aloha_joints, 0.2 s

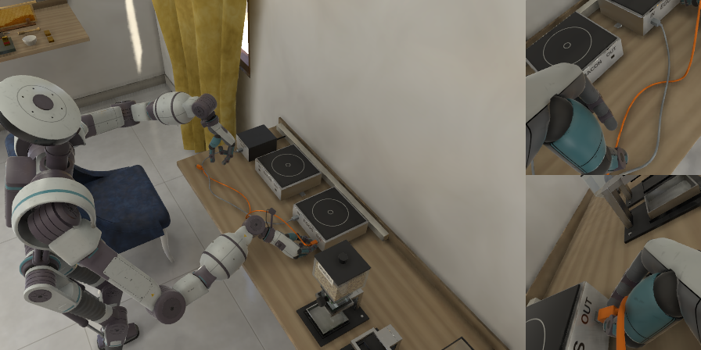R joints 50 22 -34 84 -26 -70 152, 910 -268 38, 90 10 -41, 5 -99 -14, 1, tips 18 43 153, 24 73 155, 9 56 78. L joints 69 47 -42 108 69 -89 37, 662 191 181, -36 -17 -92, -92 24 31, 15, tips 21 -33 154, 23 -83 155, 9 -54 93. Torso joints 506. Base. Camera 328 -1290 1561, 24 67 -70, 94 -34 0
[1.198, 0.827, -0.727, 1.893, 1.203, -1.559, 0.654, 0.13, 0.021, -0.033, 0.154, 0.023, -0.083, 0.155, 0.009, -0.054, 0.093, 0.865, 0.384, -0.600, 1.471, -0.453, -1.230, 2.645, 0.01, 0.018, 0.043, 0.153, 0.024, 0.073, 0.155, 0.009, 0.056, 0.078, 0.506, 0.000, 0.000, 0.000]

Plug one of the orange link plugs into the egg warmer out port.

[1.198, 0.827, -0.727, 1.891, 1.203, -1.559, 0.653, 0.13, 0.021, -0.032, 0.154, 0.023, -0.083, 0.155, 0.009, -0.054, 0.093, 0.871, 0.377, -0.593, 1.459, -0.438, -1.221, 2.645, 0.00, 0.025, 0.075, 0.139, 0.031, 0.039, 0.139, 0.009, 0.056, 0.078, 0.506, 0.000, 0.000, 0.000]
